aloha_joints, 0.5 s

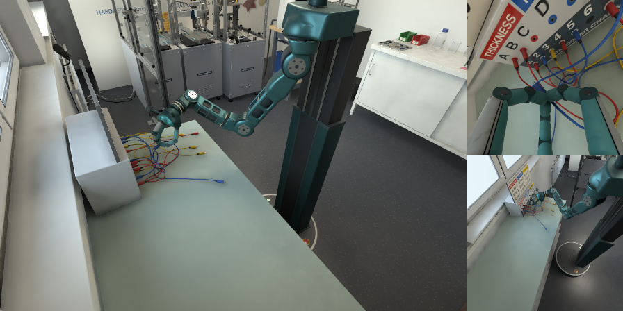R joints 39 25 95 71 -73 123, 594 -170 151, 62 30 -73, -64 -34 -69, 1, tips 0 -6 134, 9 5 137, -10 6 137. Torso joints 689. Base. Camera 753 685 792, -40 -65 -64, -86 50 2
[0.679, 0.434, 1.663, 1.247, -1.272, 2.151, 0.01, 0.000, -0.006, 0.134, 0.009, 0.005, 0.137, -0.010, 0.006, 0.137, 0.689, 0.000, 0.000, 0.000]

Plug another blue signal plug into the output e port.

[0.645, 0.530, 1.423, 1.044, -0.823, 2.199, 0.00, 0.000, 0.003, 0.127, -0.009, -0.005, 0.121, 0.008, -0.004, 0.122, 0.689, 0.000, 0.000, 0.000]
